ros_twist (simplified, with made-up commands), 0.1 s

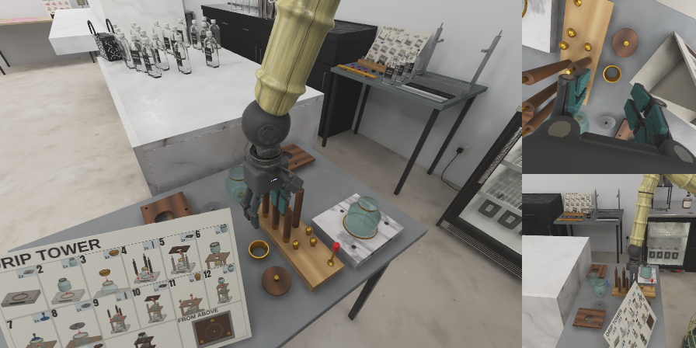R 664 -264 950, 0 -2 -100, 44 90 -1, 67. Camera 480 78 1382, 39 -67 -64, -87 -50 0

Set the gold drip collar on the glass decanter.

twist: {linear: {x: 0.043, y: 0.024, z: -0.221}, angular: {x: 0.04, y: 0.02, z: -0.04}}
gripper: {position: 0.067}
